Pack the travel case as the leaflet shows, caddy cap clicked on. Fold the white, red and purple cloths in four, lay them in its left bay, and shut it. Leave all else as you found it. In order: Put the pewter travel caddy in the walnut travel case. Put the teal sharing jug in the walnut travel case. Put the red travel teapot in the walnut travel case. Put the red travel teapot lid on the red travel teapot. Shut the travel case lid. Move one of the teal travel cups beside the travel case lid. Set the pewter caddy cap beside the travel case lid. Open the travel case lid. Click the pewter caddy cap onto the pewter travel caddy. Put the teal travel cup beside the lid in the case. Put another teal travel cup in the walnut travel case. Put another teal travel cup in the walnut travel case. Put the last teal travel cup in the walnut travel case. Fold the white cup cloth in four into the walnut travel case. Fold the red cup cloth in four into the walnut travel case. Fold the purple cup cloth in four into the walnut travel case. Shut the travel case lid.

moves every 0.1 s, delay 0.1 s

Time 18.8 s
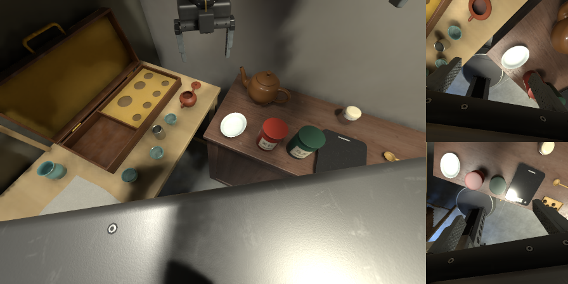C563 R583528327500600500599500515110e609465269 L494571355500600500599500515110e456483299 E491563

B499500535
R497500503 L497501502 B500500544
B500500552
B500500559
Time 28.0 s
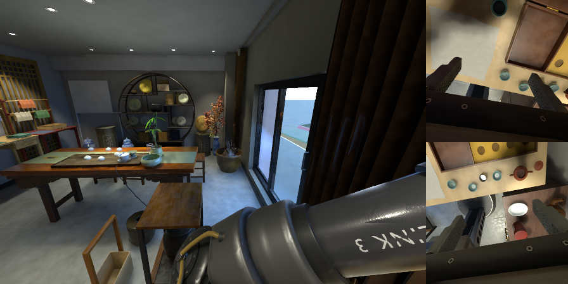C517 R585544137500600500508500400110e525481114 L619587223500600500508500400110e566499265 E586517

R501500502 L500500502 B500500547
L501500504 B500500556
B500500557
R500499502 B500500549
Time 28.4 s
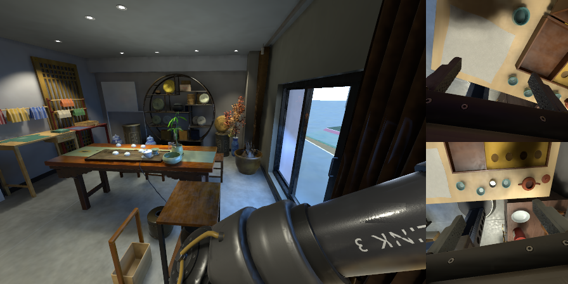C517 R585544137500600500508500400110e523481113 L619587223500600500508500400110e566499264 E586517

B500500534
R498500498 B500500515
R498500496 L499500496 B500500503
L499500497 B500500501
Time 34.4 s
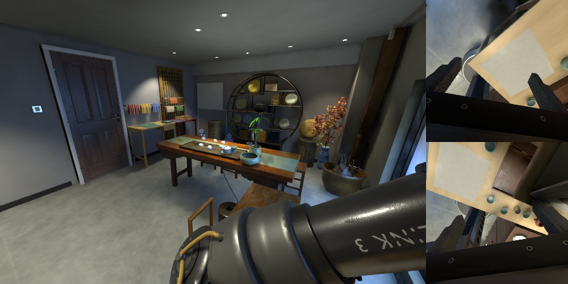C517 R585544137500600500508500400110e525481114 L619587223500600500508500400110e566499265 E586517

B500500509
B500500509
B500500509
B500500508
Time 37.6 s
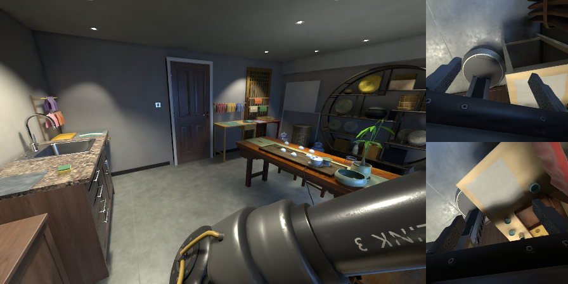C517 R585544137500600500508500400110e522481113 L619587223500600500508500400110e567499264 E586517

B500500571
B500500564
B500500556
B500500548
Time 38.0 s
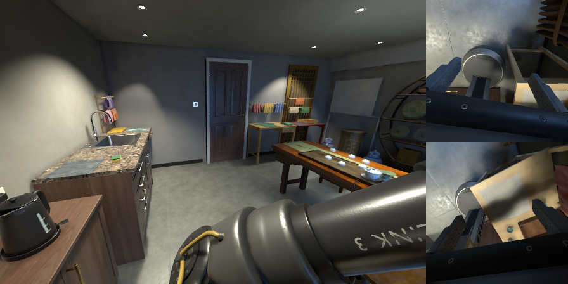C517 R585544137500600500508500400110e523481113 L619587223500600500508500400110e567499264 E586517

R499499499 L499500499 B500500537
B500500525
L499500498 B500500512
R498500498
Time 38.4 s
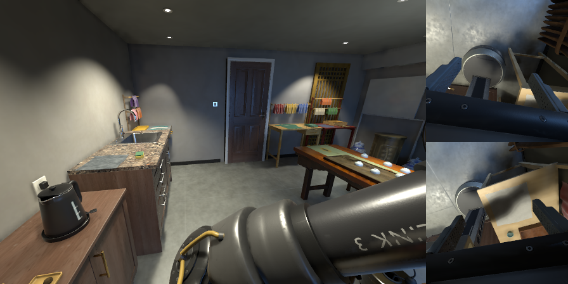C517 R585544137500600500508500400110e525481114 L619587223500600500508500400110e566499265 E586517

hold
L500499499
hold
hold
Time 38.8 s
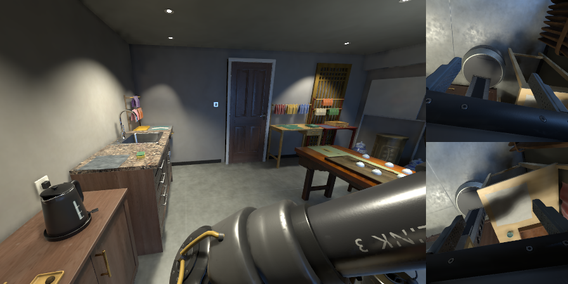C517 R585544137500600500508500400110e525481114 L619587223500600500508500400110e566499266 E586517

R500500501
hold
hold
hold
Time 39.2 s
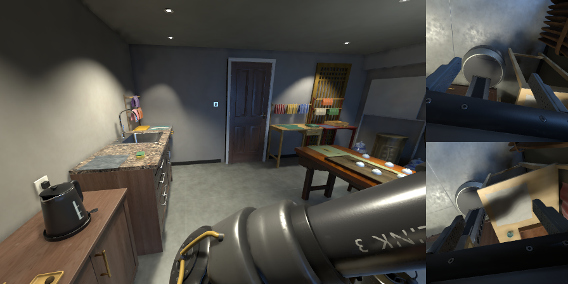C517 R585544137500600500508500400110e525481114 L619587223500600500508500400110e566499265 E586517

hold
E498500
E483501
E455502
E421504
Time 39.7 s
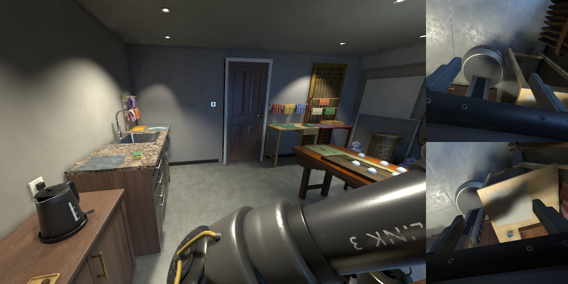C517 R588544140500600500511500401110e529481115 L619587227500600500511500401110e564499268 E584517

E390505
E367506
E355506
E355506
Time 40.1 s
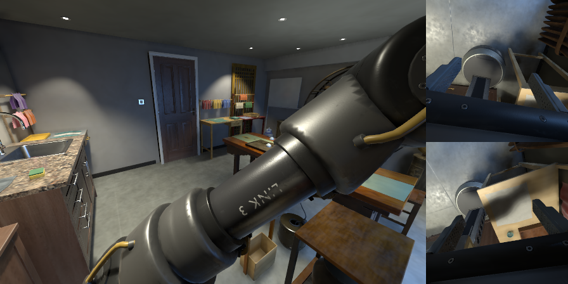C518 R617543188500600500554500416110e576481140 L606586280500600500555500416110e539499292 E557518

E367506
E392505
E425504
hold
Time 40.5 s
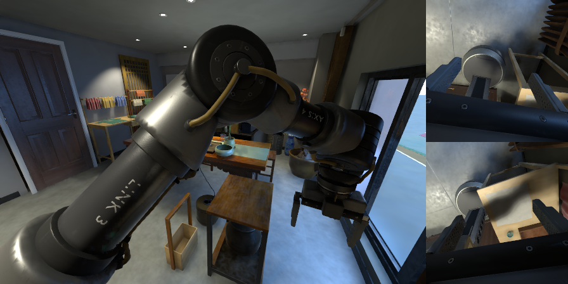C519 R620543256500600500590500457110e609480192 L562586328500600500590500457110e499498303 E526520

hold
hold
hold
hold
hold
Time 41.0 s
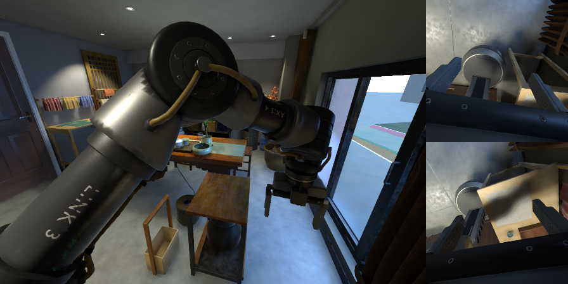C520 R616543267500600500594500466110e612480204 L552586334500600500594500466110e491498303 E520520

hold
B500500497
B500500486
B500500469
R501500498 B500500452
R502500497 L503500498 B500500440
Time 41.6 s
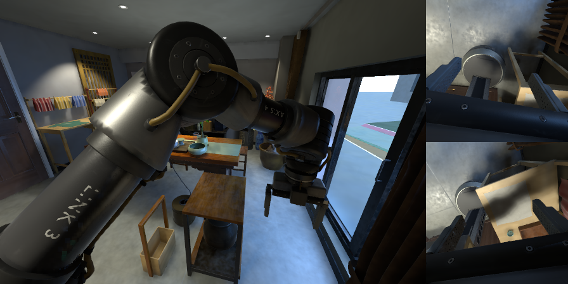C520 R617543267500600500594500466110e613480203 L552586333500600500594500466110e492498302 E520520

R502500497 B500500433
L501499498 B500500432
B500500434
B500500444
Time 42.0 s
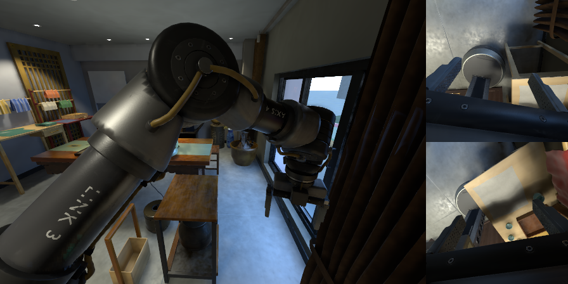C520 R617543267500600500594500466110e612480203 L552586333500600500594500466110e491498303 E520520

B500500455
L499500501 B500500470
L498500502 B500500486
R498500502
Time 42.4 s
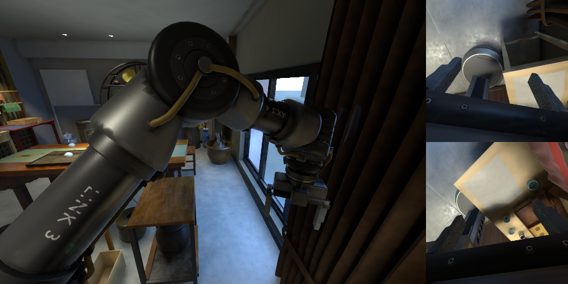C520 R617543267500600500594500466110e612480203 L552585333500600500594500466110e491498303 E520520

B500500499
B500500497
B500500494
B500500492
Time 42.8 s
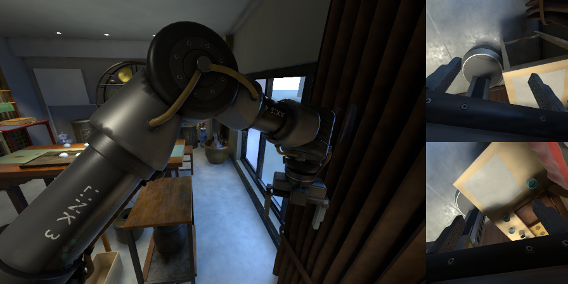C520 R616543267500600500594500466110e613480203 L552585334500600500594500466110e492498302 E520520

B500500491
B500500490
B500500488
B500500486
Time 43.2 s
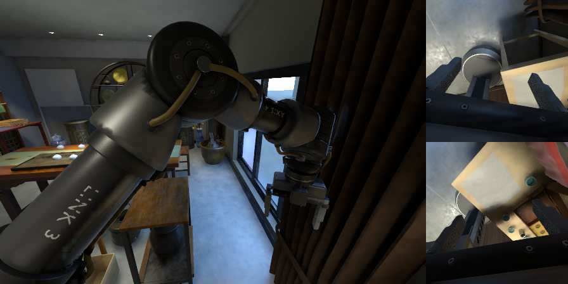C520 R616543267500600500594500466110e612480204 L552585334500600500594500466110e491498303 E520520

B500500485
B500500485
B500500484
B500500483
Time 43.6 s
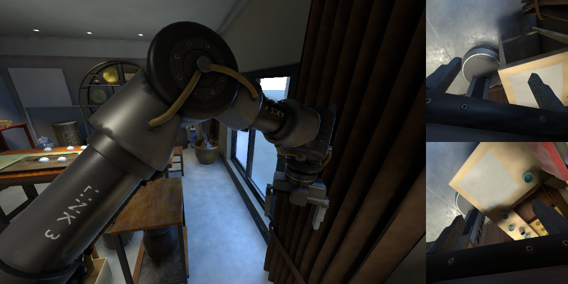C520 R616543267500600500594500466110e612480204 L552585334500600500594500466110e491498303 E520520

B500500482
B500500483
B500500482
B500500482
